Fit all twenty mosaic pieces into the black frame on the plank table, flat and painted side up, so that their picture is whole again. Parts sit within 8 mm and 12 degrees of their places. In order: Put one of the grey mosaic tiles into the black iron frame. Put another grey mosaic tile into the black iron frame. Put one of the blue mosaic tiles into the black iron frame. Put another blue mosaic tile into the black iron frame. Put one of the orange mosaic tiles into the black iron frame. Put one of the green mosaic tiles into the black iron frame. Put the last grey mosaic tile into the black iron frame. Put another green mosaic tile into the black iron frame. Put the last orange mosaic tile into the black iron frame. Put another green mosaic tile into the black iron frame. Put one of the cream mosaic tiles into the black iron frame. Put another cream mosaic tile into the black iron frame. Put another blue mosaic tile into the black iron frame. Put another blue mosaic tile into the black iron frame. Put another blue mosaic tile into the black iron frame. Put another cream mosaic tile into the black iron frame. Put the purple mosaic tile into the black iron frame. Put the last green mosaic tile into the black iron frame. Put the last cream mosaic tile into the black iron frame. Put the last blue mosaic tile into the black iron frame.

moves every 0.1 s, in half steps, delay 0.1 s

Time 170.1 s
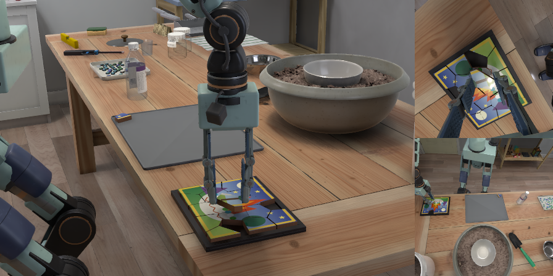C521 R506611468500600500401500489041e447478481

R504514464499478498500
R500510483
hold
hold
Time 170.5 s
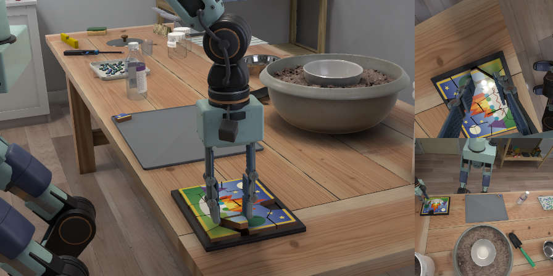C521 R506613463501600500402501479041e446481478

hold
R500500500500498500500
hold
R502502499
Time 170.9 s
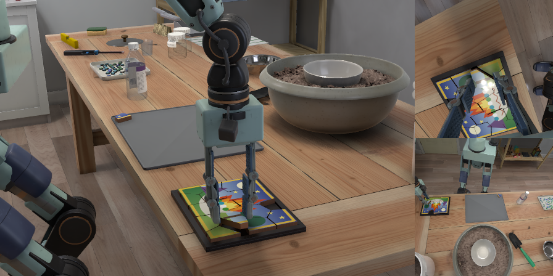C521 R506613463501600500402501478041e446481478

R502506499
R500508500
R500508500
R500508500
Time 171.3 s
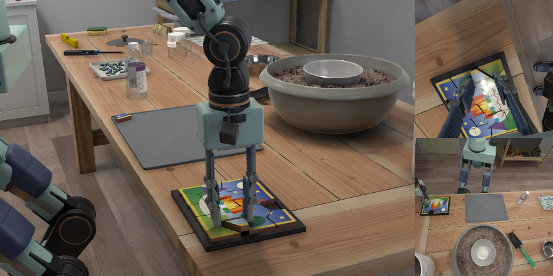C521 R507614463501600500402501478041e446482478

R500508500
R500506500
R500504500
hold
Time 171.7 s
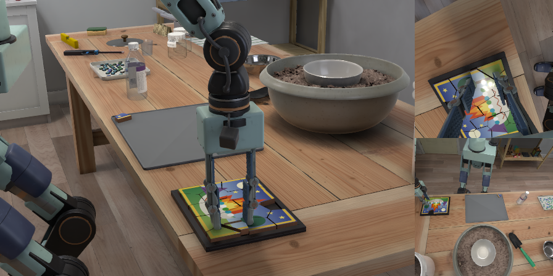C521 R507616463501600500402501478041e447483478

hold
hold
R500500500501500502517
hold
R500500500500500500500
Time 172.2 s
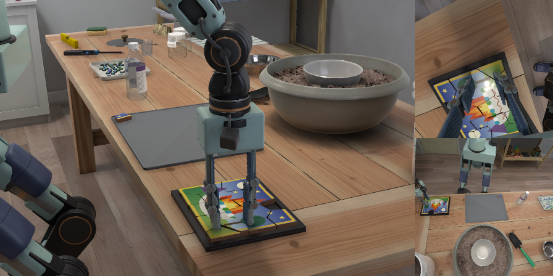C521 R507616463500600500402500478052e447484478

hold
hold
hold
R500494500
R500482500
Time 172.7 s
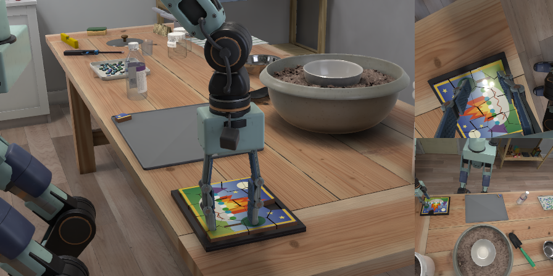C521 R507615463500600500402500478058e447483478

R496476508
R492478520500504500500
R484484540500508500494
R473486562500514500500
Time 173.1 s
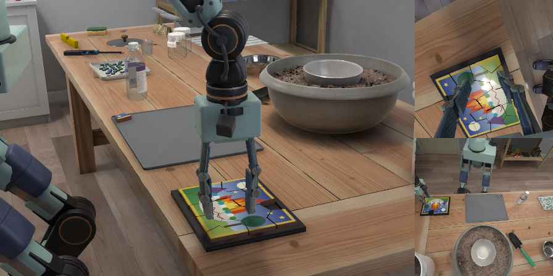C521 R505611468500600500402500481058e446477480

R462486585500518500500
R456488603500522500500
R451490608501524502500
R449492614501524502500
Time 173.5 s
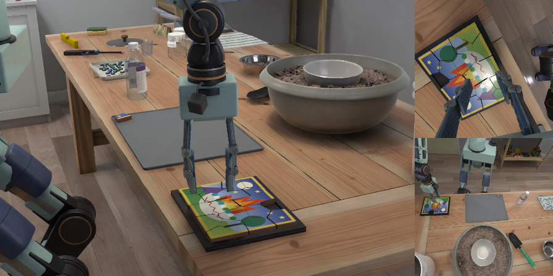C521 R496608489501600500400501497052e446466493

R450494611501524502500
R451496613501524502500
R450496615501524502500
R451498613501524502500
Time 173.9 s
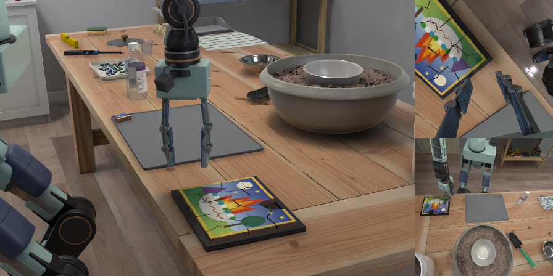C521 R485607513501600500401501515052e448458511

R451498613503524501500
R451500613503524501500
R449500614500524500500
R451502613500522500500
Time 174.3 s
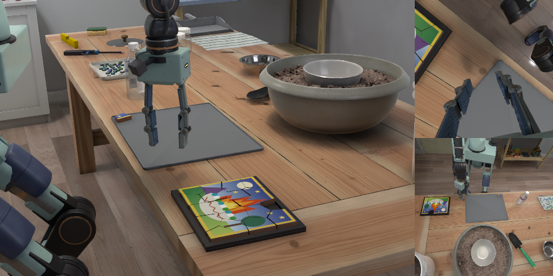C521 R474607538501600500406501533052e448454532

R451502613501522502500
R450504615501524502500
R452504615500524500500
R449504614501524502500
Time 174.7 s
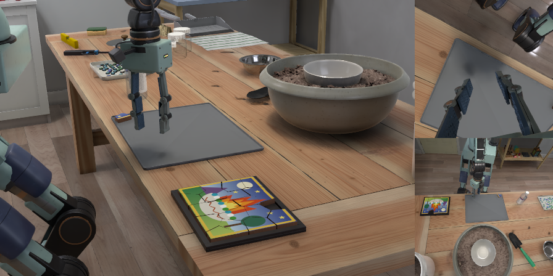C521 R463608563501600499413501549052e443453555

R449506614503524501500
R451508613502524499500
R451510613502524499500
R451512613500522500500
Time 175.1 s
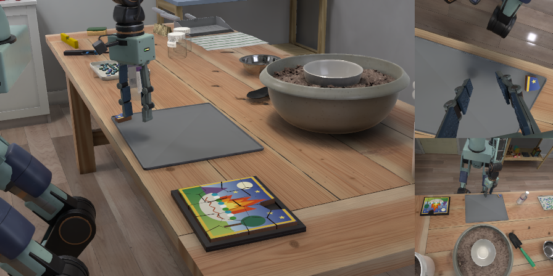C521 R452609587501600500423501564052e434455574

R453514608501520502500
R461514592503518501500
R469514568502514499500
R479514548502510499500
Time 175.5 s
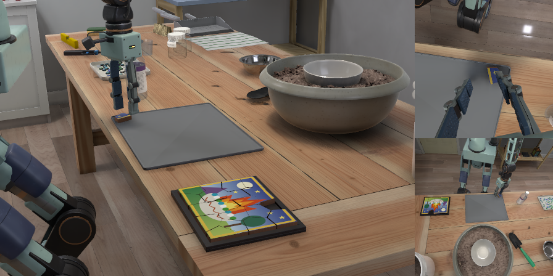C521 R443613607500600499433501574052e424459589

R490510525
hold
hold
hold
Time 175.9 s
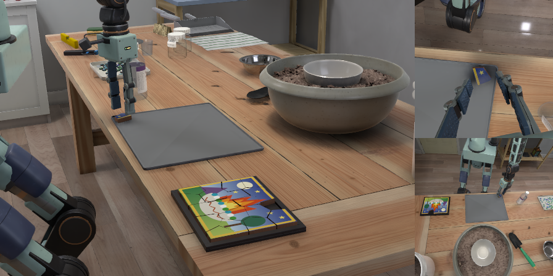C521 R442614610500600500435500576052e423461591

R502510499500502500500
R502518499
R502518499500500500500
R502510499500500500474
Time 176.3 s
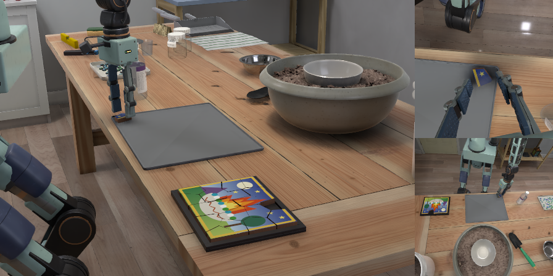C521 R442617610500600500435500576053e425463592

R500506500500500500500
hold
hold
hold
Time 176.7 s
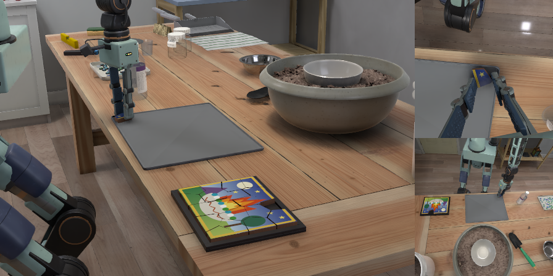C521 R442617610500600500435500576033e425463593

hold
R500498500500500500492
R500484500
R501472497
R508472487500496500500
R518480472500492500500
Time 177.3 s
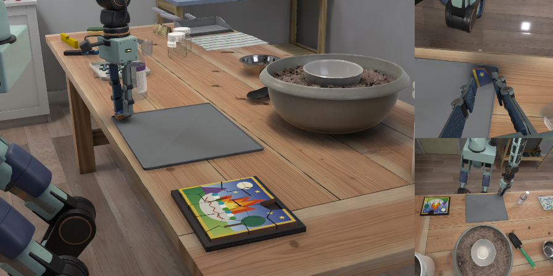C521 R443613610500600500435500576033e424460590

R531482451500486500500
R546482431500482500500
R557484410500476500500
R567484396498472501500
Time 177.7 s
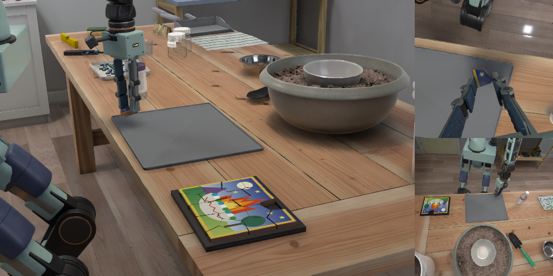C521 R450610598500600500426500568033e432456578

R568488391498472501500
R566490394500472500500
R568492393500472500500
R569494391498472501500
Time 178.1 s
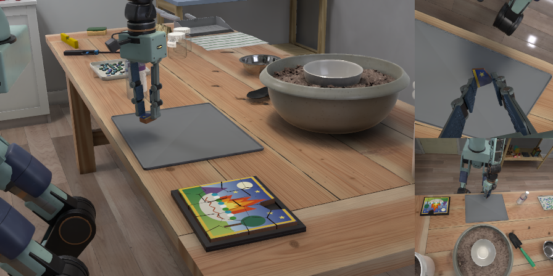C521 R465607574500600501414500550033e443454557

R569496391498472501500e533504414
R569496391499472498500e528508412
R568498393499472498500e524512411
R568500393499472498500e519516410
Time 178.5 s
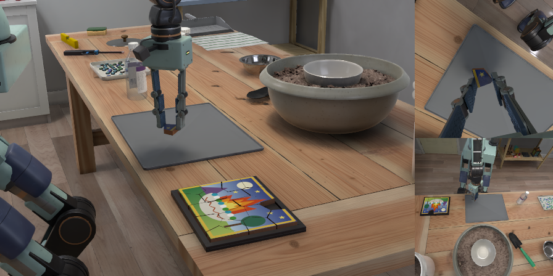C521 R480606551500600500405500531033e450456537

R570500392500472500500e517522411
R566502394500472500500
R569502391499470498500
R570504392499470498500
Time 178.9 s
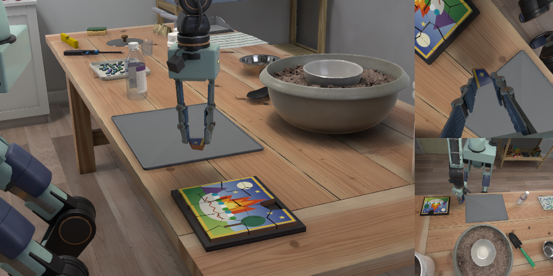C521 R495606527499600500400499510033e453461517

R570506392499472498500
R568508393499472498500
R568510391499472498500
R567512396499472498500
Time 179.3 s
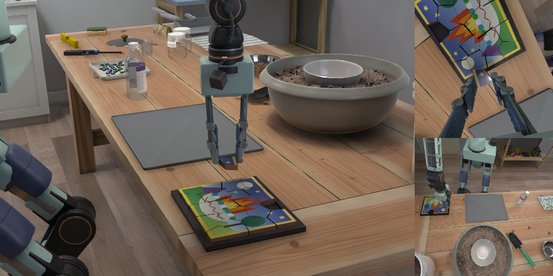C521 R510607504499600501401499488033e455472500

R561516408499474498500
R551518422499478498500
R534516447497486497500
R521514469497492497500
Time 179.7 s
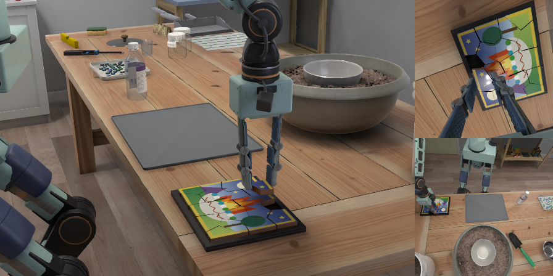C521 R522611485499600501404500471033e457484491

R512508485
R502504495500498500500
hold
hold
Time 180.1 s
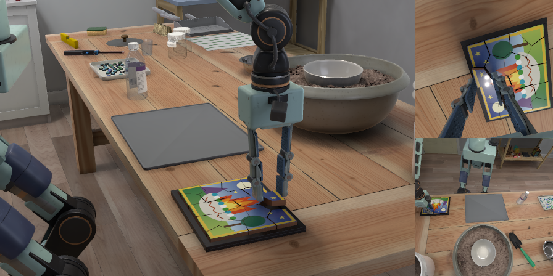C521 R524612482500600500405500468033e458486490

hold
hold
R501500502
hold
R501498502
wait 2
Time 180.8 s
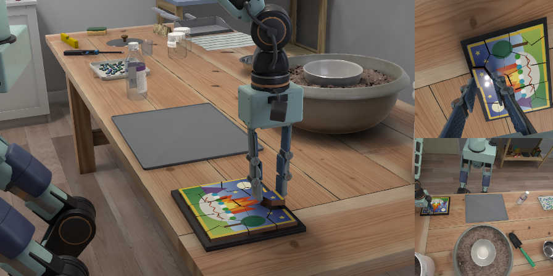C521 R524612482500600500405500468033e458486490

hold
R500502500
R501506497
R501508497
R499510498
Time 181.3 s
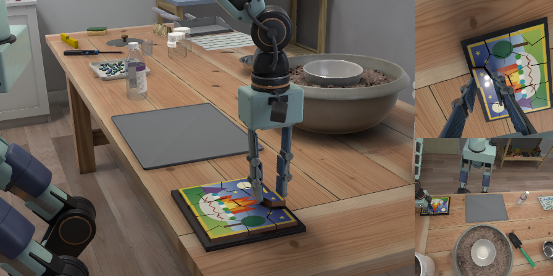C521 R524613482500600500405500468033e458487490

R500510500
R500510500
R500508500
hold
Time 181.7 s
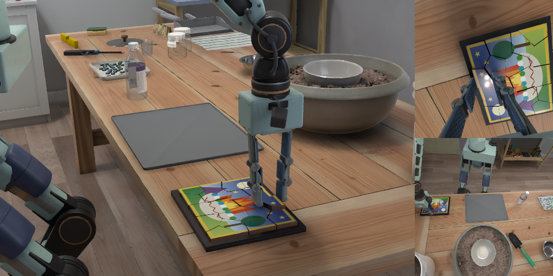C521 R524615482500600500405500468033e459488490

hold
hold
R500500500500500500517
hold
hold
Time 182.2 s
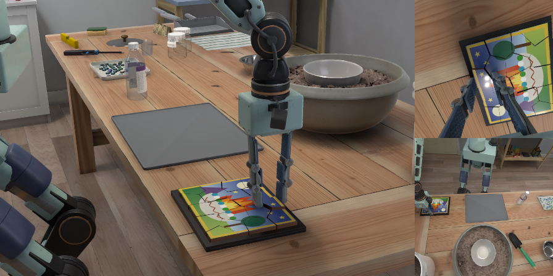C521 R524616482500600500405500468041e459488490

hold
hold
hold
R500494500
R500482500
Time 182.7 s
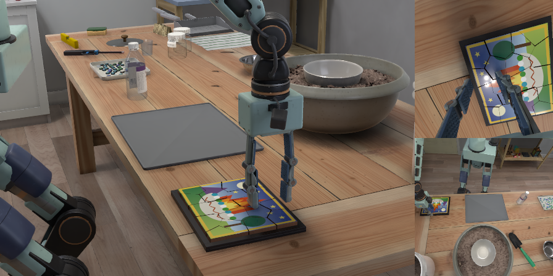C521 R524615482500600500405500468050e459488490

R498474501500500500540
R496472501500500500540
R491468503500500500540
R485454505500500500540
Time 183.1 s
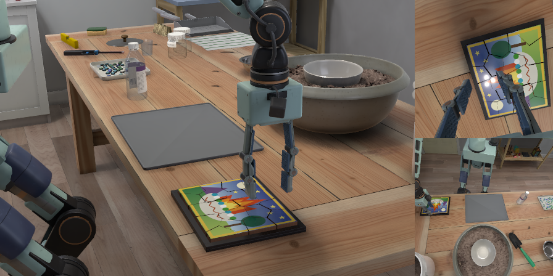C521 R523609482500600500405500468068e456483490

R481436507501500502540
R477424508501500502540
R477424508500500500540
R480432509502500499529
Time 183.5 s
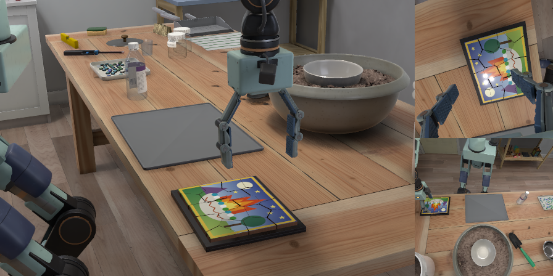C521 R519594484501600499405501468123e449470492

R484450508
R488468502501500502500
R494482502
hold
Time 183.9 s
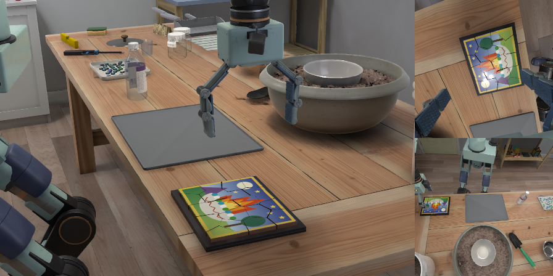C521 R516586485501600500405501468138e445464493

hold
hold
hold
hold
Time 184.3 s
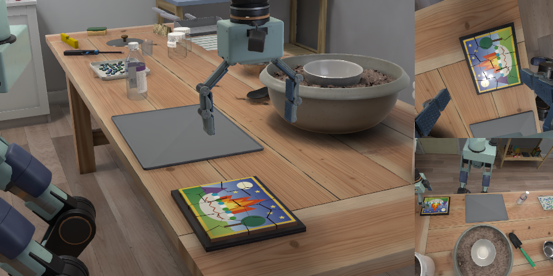C521 R516586485500600500405500468138e445465493

hold
hold
hold
hold
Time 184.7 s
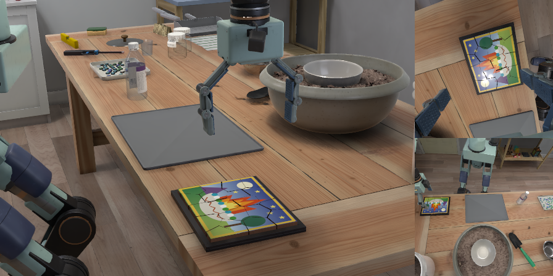C521 R516586485500600500405500468138e445465493

hold
hold
hold
hold
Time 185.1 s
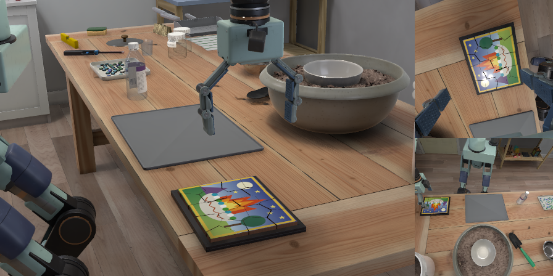C521 R516586485500600500405500468138e445465493

done
